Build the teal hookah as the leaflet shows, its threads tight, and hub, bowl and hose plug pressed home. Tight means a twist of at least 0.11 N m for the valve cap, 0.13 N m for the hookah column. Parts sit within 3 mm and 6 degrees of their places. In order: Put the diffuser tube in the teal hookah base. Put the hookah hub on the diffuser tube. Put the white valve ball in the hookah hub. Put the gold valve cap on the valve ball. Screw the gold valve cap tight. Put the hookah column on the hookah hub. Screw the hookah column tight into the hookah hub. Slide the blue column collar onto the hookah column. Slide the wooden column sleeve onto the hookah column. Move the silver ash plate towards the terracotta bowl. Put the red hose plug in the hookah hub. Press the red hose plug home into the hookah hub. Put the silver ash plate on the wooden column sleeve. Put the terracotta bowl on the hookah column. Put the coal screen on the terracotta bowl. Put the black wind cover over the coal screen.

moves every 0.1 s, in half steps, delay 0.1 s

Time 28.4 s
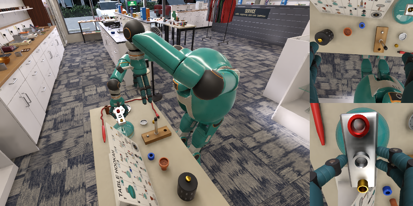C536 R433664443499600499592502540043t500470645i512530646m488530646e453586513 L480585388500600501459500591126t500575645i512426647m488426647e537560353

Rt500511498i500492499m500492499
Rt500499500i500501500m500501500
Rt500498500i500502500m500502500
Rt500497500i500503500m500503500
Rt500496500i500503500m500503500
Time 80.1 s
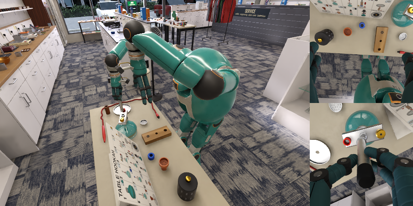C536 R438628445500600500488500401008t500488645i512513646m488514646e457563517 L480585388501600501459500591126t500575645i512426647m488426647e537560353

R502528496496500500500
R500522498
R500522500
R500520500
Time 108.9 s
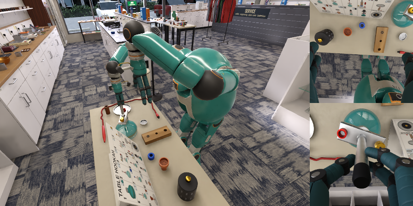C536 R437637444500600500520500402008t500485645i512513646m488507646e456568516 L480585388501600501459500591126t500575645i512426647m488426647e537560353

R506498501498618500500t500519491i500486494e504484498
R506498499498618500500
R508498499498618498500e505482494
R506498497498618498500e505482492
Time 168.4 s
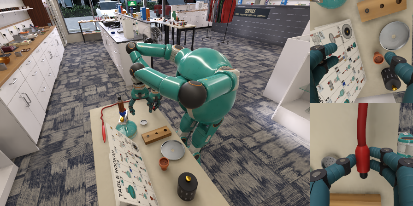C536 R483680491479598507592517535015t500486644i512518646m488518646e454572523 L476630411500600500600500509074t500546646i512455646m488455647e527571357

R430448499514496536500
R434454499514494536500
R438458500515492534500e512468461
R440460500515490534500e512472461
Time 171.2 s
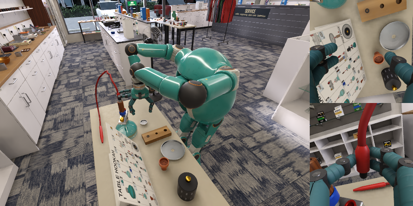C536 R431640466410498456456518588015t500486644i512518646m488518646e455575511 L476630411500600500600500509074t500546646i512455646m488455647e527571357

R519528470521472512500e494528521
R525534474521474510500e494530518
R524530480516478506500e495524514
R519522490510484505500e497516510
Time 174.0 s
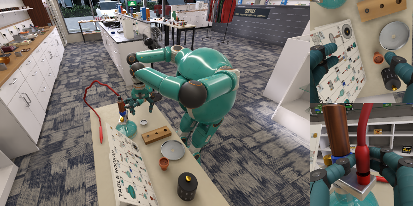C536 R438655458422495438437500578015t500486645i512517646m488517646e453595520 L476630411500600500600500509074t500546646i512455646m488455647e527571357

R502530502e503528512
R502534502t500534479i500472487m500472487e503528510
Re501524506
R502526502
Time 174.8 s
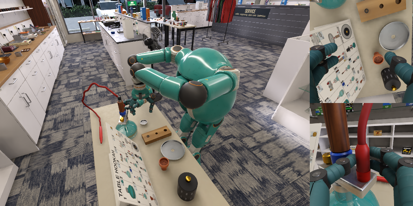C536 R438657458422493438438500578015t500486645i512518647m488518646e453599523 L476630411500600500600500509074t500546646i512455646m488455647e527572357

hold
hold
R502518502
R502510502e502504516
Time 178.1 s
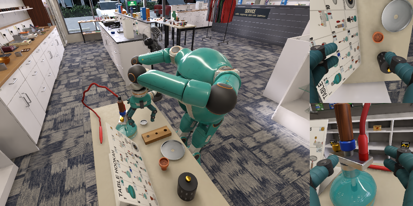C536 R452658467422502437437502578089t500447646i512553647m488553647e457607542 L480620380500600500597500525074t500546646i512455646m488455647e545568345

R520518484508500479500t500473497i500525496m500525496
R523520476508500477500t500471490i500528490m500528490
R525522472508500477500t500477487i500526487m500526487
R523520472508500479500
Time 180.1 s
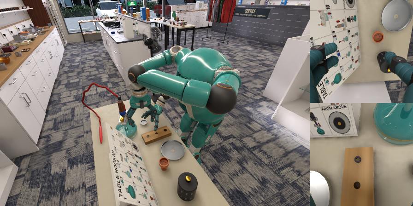C536 R482680436449576459456518588126t500406633i512593634m488593634e458614507 L480620381500600500597500525074t500546646i512455646m488455647e545568345

R534512465510506479500
R536510465510506479500
R538510466512506479500
R538510466512506481500
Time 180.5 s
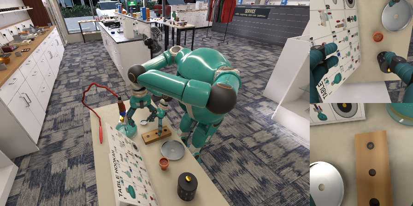C536 R490682429460586468462517591126t500406633i512593634m488593634e461615498 L480620381500600500597500525074t500546646i512455646m488455647e545568345

R538508464512506481500
R538506464512506481500
R540506464510506479500
R540506464510506479500
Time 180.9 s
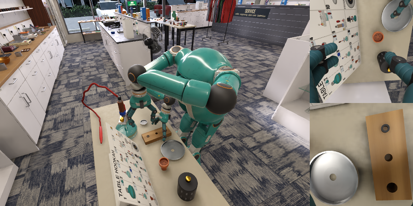C536 R499684421472593477469513594126t500406633i512593634m488593634e466617489 L480620381500600500597500525074t500546646i512455646m488455647e545568345

R540506464512506481500
R542502462512506481500
R542502460512506481500
R542502460512506481500
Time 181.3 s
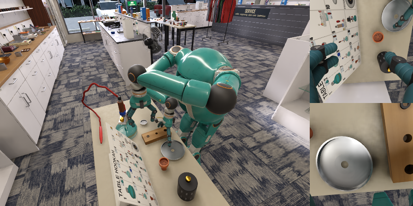C536 R508685413484598487475508596126t500406633i512593634m488593634e472619479 L480620381500600500597500525074t500546646i512455646m488455647e545568345

R542500462512506481500
R540498466512506483500
R535498467511506487500
R527498475509504489500
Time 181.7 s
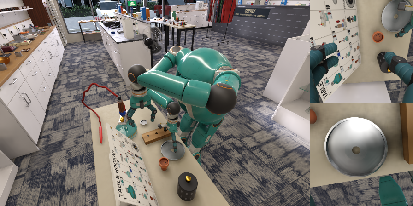C536 R517685406496600497480502598126t500406633i512593634m488593634e480620470 L480620381500600500597500525074t500546646i512455646m488455647e545568345

R518498482505502490500
R509500491
hold
hold
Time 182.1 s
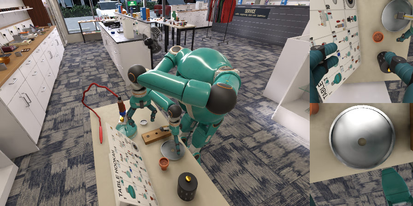C536 R520684403500600500481501598126t500406633i512593634m488593634e482620468 L480620381500600500597500525074t500546646i512455646m488455647e545568345

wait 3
R498500500
hold
R498500500
hold
hold
R500518502
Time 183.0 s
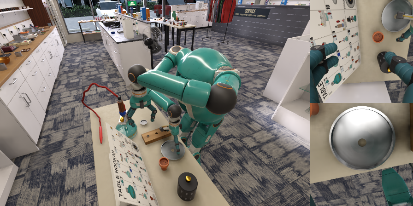C536 R519685403500600499481501598126t500406633i512593634m488593634e482620468 L480620381500600500597500525074t500546646i512455646m488455647e545568345

R500540502502500500500
R500558502
R498564504
R500558502
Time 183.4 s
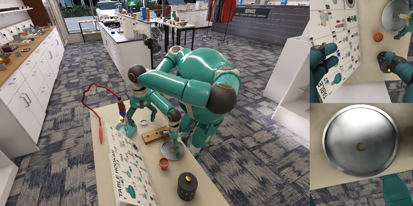C536 R519695404500600501481500598126t500406633i512593634m488593634e484625469 L480620381500600500597500525074t500546646i512455646m488455647e545568345

R500548502
R500536500
R500526500
R500514500
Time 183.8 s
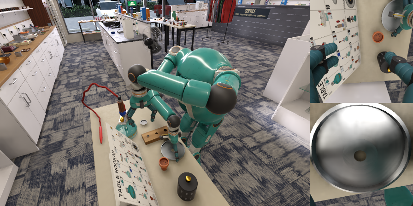C536 R519704404500600500481500598126t500406633i512593634m488593634e487629469 L480620381500600500597500525074t500546646i512455646m488455647e545568345

hold
hold
Rt500505504i500495504m500495504
Rt500506504
Rt500506504
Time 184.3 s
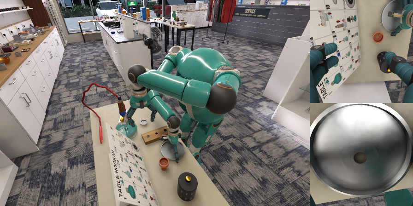C536 R519704404500600500481500598126t500408634i512591635m488591636e487629469 L480620381500600500597500525074t500546646i512455646m488455647e545568345

Rt500505504i500494504m500494504
Ri500494504m500494504
Rt500504503i500494504
Rt500499499i500495503m500495503
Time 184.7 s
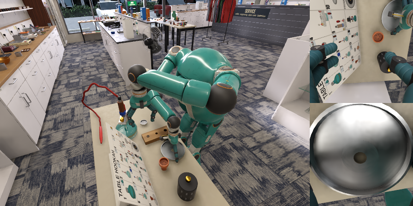C536 R519704404500600500481500598126t500412638i512585640m488585640e487629469 L480620381500600500597500525074t500546646i512455646m488455647e545568345

Ri500495503m500495503
Rt500502501i500499500m500499500
Rt500514507i500493503m500494503
Rt500525510i500486505m500487505
Rt500531511i500479507m500479507
Ri500478507
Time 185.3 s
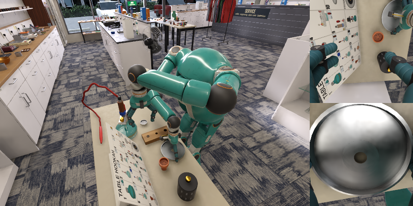C536 R519704404500600500481500598126t500416639i512582642m488582642e487629470 L480620381500600500597500525074t500546646i512455646m488455647e545568345

Ri500478508
Rm500479507
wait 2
R500480502502504502500
R498454502502508502500
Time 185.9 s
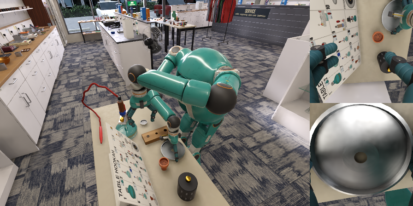C536 R519703404500600500482500598126t500416640i512582642m488581642e486629470 L480620381500600500597500525074t500546646i512455646m488455647e545568345

R489426505500518500500
R481406512500530498500
R470398519500536500500
R464396522500538500500
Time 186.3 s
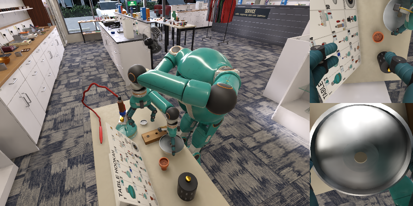C536 R515684407500600500501500600126t500416640i512582642m488581642e479622472 L480620381500600500597500525074t500546646i512455646m488455647e545568345

R459398526500538500500
R455400530500538498500
R451404531502538498500
R448406533502538500500e459442530
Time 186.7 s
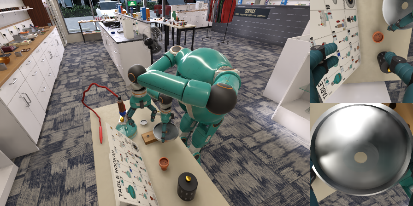C536 R505663413500600500530500596126t500416640i512582642m488581642e470613478 L480620381500600500597500525074t500546646i512455646m488455647e545568345

R446408535500538500500e454418536
R442410536500538500500e457414544
R438412538500536500500e465416549
R436416540500536500500e469422551
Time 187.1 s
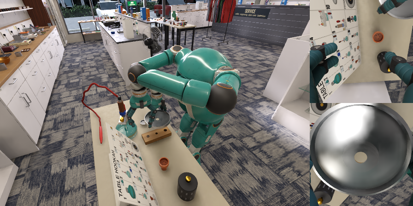C536 R493644420500600500555500584126t500416640i512582642m488581642e461596487 L480620381500600500597500525074t500546646i512455646m488455647e545568345

R432420539500538498500e474436554
R429424541502538498500e480436556
R425426543500538500500e484430561
R423432546500538500500e488444561
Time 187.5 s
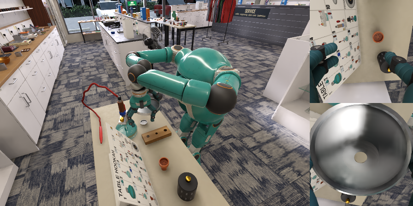C536 R477627429500600500576500565126t500416640i512582642m488581642e456581500 L480620381500600500597500525074t500546646i512455646m488455647e545568345

R419440548500538500500e490460559
R415442550500538500500e496452560
R410454551502538500500e500456558
R406462551500538500500e501470550
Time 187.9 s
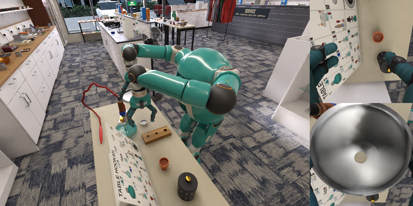C536 R459615440500600500592500540126t500416640i512582642m488581642e455572513 L480620381500600500597500525074t500546646i512455646m488455647e545568345

R407478549500538500500e500488544
R409494547500536500500
R428506535500530502500
R450514521502522502500
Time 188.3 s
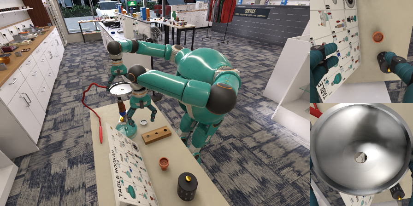C536 R441613449501600499599500515126t500416640i512582642m488581642e455571521 L480620381500600500597500525074t500546646i512455646m488455647e545568345

R475510508
hold
hold
hold
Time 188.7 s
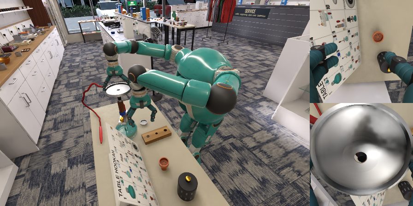C536 R437615450500600500599500511126t500416640i512582642m488581642e454572521 L480620381500600500597500525074t500546646i512455646m488455647e545568345

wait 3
R502498498
Rt500527509i500477507m500478507
hold
R502500500500502500500
hold
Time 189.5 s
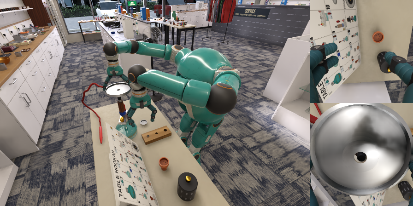C536 R438614450500600500599500511126t500415640i512581642m488581642e454572521 L480620381500600500597500525074t500546646i512455646m488455647e545568345

R501502492
R502508476
R503516470
R502522478
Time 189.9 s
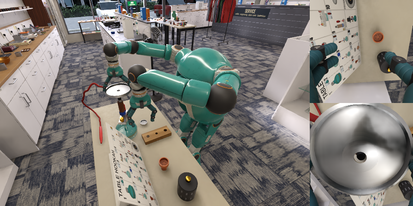C536 R438616447500600500599500510126t500415640i512581642m488581642e454573517 L480620381500600500597500525074t500546646i512455646m488455647e545568345

R501526490500500502500
R500524496
R502520500
R502520500
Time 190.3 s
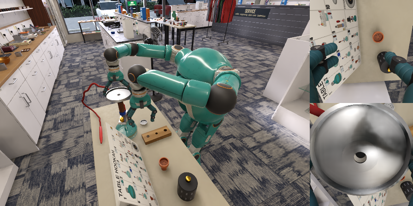C536 R438621444499600500599501510126t500415640i512581642m488581642e454575516 L480620381500600500597500525074t500546646i512455646m488455647e545568345

R500522500
R500524500
R500526500
R500526500
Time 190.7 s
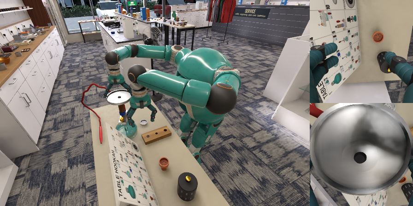C536 R438626444499600500599501510126t500415640i512581642m488581642e454578517 L480620381500600500597500525074t500546646i512455646m488455647e545568345

R500524500e500506502
R500522500e500504502
R500516500
hold
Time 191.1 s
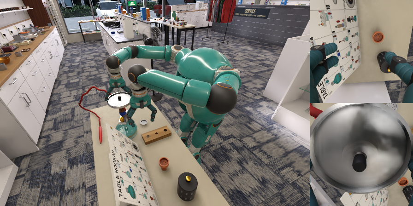C536 R438631444499600500599501510126t500415639i512581642m488581642e453579517 L480620381500600500597500525074t500546646i512455646m488455647e545568345

hold
hold
hold
hold
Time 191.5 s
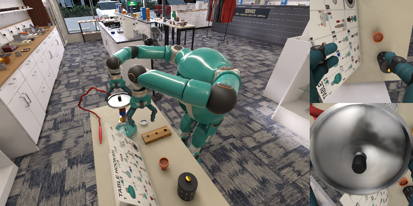C536 R439631444499600500599501510126t500415639i512581642m488580642e453580517 L480620381500600500597500525074t500546646i512455646m488455647e545568345

hold
R500506502t500522509i500483507m500484506
Rt500508504i500494503m500494503
Rt500499500i500501500m500501500
Rt500498499i500502499m500502499
Rt500498498i500503498m500503498
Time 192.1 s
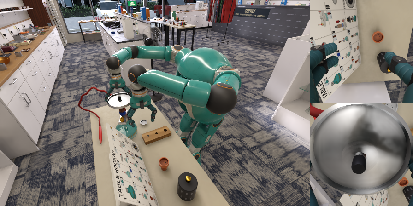C536 R439631444499600500599501510126t500412638i512582642m488582642e453580517 L480620381500600500597500525074t500546646i512455646m488455647e545568345

Rt500497497i500504497m500504497
Rt500493493i500510493m500510493
Rt500494495i500508494m500508494
Rt500497498i500505497m500505497
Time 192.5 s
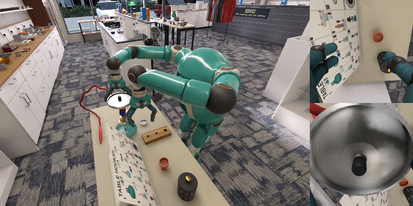C536 R439632444499600500599501510126t500408634i512589637m488589637e453580517 L480620381500600500597500525074t500546646i512455646m488455647e545568345

Ri500501499m500501499
hold
Rt500501501
Rm500501500
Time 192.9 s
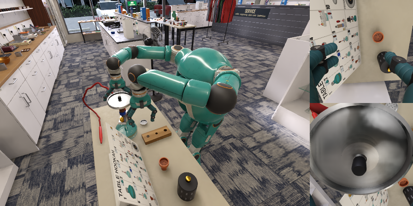C536 R439632444499600500599501510126t500406633i512591635m488591635e453580517 L480620381500600500597500525074t500546646i512455646m488455647e545568345

hold
hold
Ri500501500
hold
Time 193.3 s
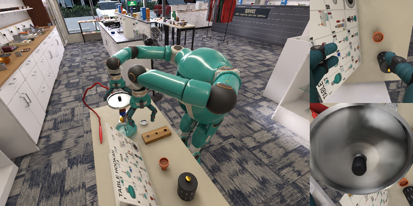C536 R438632444499600500599501510126t500407633i512591635m488592635e453580517 L480620381500600500597500525074t500546646i512455646m488455647e545568345

hold
R500480498 L506518499500494500500
R500460500t500505504i500497502m500498501 L517538496500490500500
R502446502t500513509i500490507m500490507 L527560491500486500500
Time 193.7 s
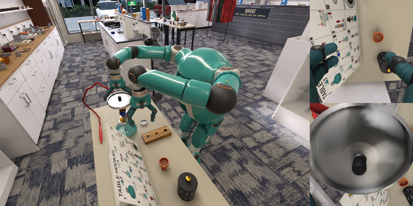C536 R438629444499600500599501510126t500407634i512592635m488592635e454578517 L481623381500600500596500527074t500546646i512455646m488455647e546569344

R505444509500504500500t500513509i500490507 L533576489500484500500
R517454532500510500500t500513509i500486509m500486509 L537586490498482500500e530526481
R528470559500514498500t500512505i500487507m500486507 L539588490498482500500e528524483
R536486582500516498500t500512503i500487505m500486505 L539590490500484500500
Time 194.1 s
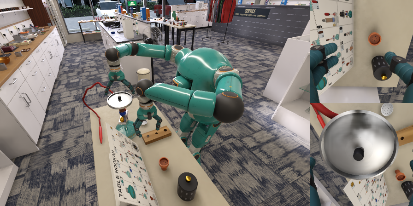C536 R441619449499600500600501505126t500421644i512580643m488581643e454573524 L488639378500600499592500539074t500546646i512455646m488455647e552575340

R539500590500518498500t500511500i500487502m500488502e511492594 L539590490500486500500
R541506593500520500500t500504500i500489501m500489501 L539588490500486502500
R541512593500520498500t500499500i500488500m500488500 L539590490500486500500
R539516590500520498500t500499500i500489500m500488500 L537588488500488500500
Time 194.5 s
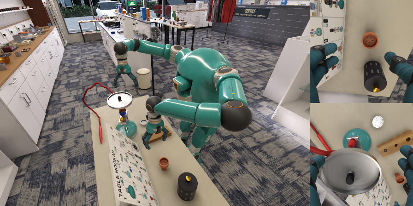C536 R449619468499600500600501492116t500432646i512565647m488565647e457572544 L497658376500600499587500549074t500546646i512455646m488455647e558583337

R536516584500518498500t500508500i500489500m500488500 L533578489500490500500
R527514567500514498500t500510500i500489500m500488500 L529562493500492500500
R519508546500512498500t500511500i500489500m500489500 L521544494500494500500
R510504525t500509500i500496500m500495500 L511524495
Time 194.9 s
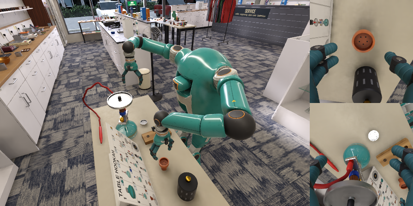C536 R456622485500600500598500479095t500439646i512551647m488550647e464572559 L504673375501600499584500555074t500546646i512455646m488455647e561589336

Rt500509500i500496500m500496500
Rt500509500i500497500
Rt500504500i500499500m500499500
Rt500504500i500493500m500493500
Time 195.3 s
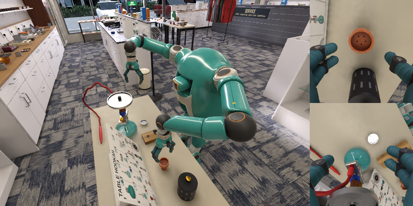C536 R457622487500600500597500478079t500449646i512546647m488546647e464572561 L505675374501600500583500555074t500546646i512455646m488455647e561589336

Rt500501500i500499500m500499500
Ri500499500m500499500
R498502500t500512499i500493499m500494499
Rt500503500i500501500m500502500
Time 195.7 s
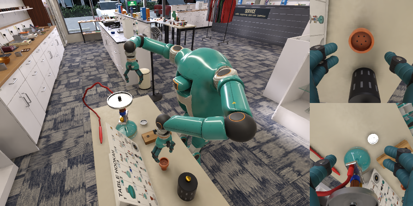C536 R457622487500600500597500478073t500453646i512543647m488542647e464572560 L504675374501600500583500555074t500546646i512455646m488455647e561589336

Ri500502500
hold
hold
L500526502
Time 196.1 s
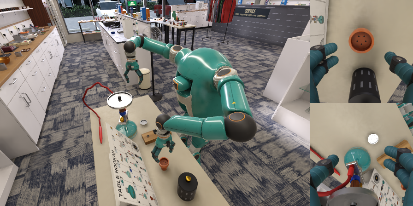C536 R456622487500600500597500478073t500454646i512544647m488544647e464572560 L504675374501600500583500555074t500546646i512455646m488455647e561589336

L500552502e485522505
R500500500 L500564502
L498560500500500502500
L500552502
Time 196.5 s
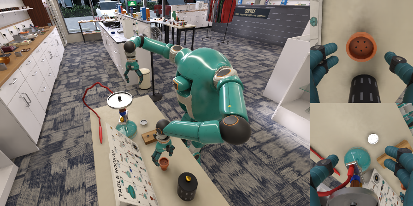C536 R456622487500600500597500478073t500454646i512544647m488545647e464572560 L504687375501600500583500556074t500546646i512455646m488455647e558595337

L500536500
L500518500
hold
L500500500
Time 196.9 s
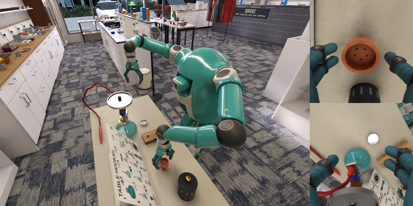C536 R456622487500600500597500478073t500454646i512544647m488545647e464572560 L504692375500600500583500556074t500546646i512455646m488455647e558598337

Lt500496500i500504500m500504500
Lt500495500i500505500m500505500
Li500505500m500505500
Lt500495500i500505500m500505500
Lt500495500i500505500m500505500
Lt500495500i500505500m500505500
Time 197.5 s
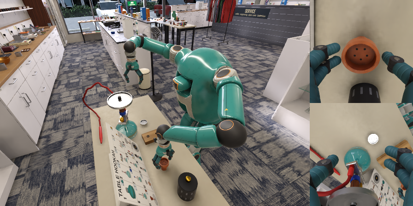C536 R456622487500600500597500478073t500454646i512544647m488545647e464572560 L504692375500600500583500556063t500540646i512461646m488461647e558598337

Lt500495500i500505500m500505500
Lt500495500i500505500m500505500
Lt500495500i500505500m500505500
Lt500500499i500501500m500500499
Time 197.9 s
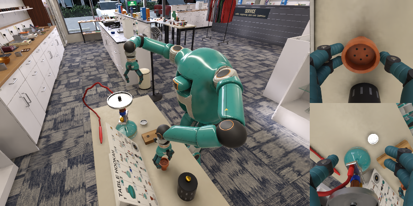C536 R456622487500600500597500478073t500454646i512544647m488545647e464572560 L504692375500600500583500556053t500535646i512466647m488465647e558598337

Lt500486496i500510498m500511498
Lt500471491i500521495m500522495
Lt500461484i500530491m500531491
hold
Lt500462484i500531490m500532490
